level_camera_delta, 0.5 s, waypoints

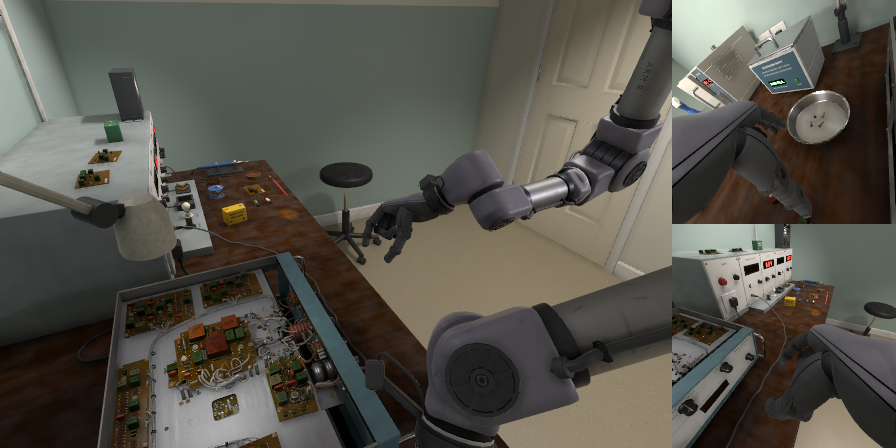R 82 386 614, -45 84 -30, -50 4 87, 33, tips 15 13 124, 23 77 126, 5 44 74, -11 41 66, -27 37 60. L 57 447 135, -4 100 0, 36 1 93, 96, tips 15 12 123, 26 -105 124, 5 -106 125, -16 -106 122, -40 -102 103. Base. Camera 561, 0 48 88, 100 1 0

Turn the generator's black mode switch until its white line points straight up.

R392561465457540530495t500504500i500499500m500500500r500500499l500501499 L500500500500500500500 B500500500
